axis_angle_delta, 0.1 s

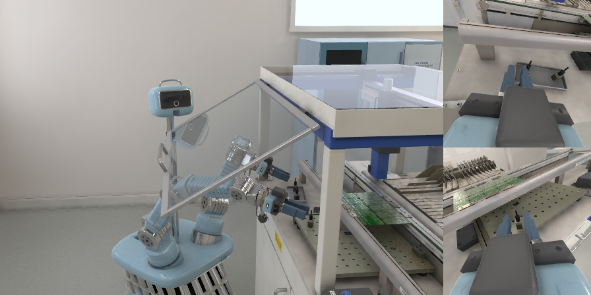R 793 -214 906, 96 22 -19, 22 -97 0, 30. L 542 87 885, 75 52 -41, 57 -82 0, 16. Camera 1428 -1399 1506, -61 74 -28, 77 63 0

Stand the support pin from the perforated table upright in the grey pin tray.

right position: 1.7 0.4 -0.2; rotation: 0.09 -0.98 -0.16 0.2
left position: 1.0 0.8 -1.5; rotation: -0.91 -0.40 -0.08 0.1
